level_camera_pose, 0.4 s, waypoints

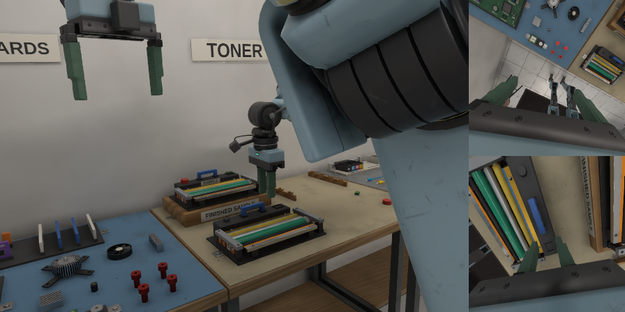R 75 287 871, 0 100 1, -44 -1 90, 34. L -166 -3 500, 0 100 0, 69 0 73, 110. Base. Camera 384, -1 21 98, 100 5 0
R519572468500600501456499590034 L458499375500600500569500573110 B500500500

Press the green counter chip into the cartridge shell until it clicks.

R553572490500600501497499600034
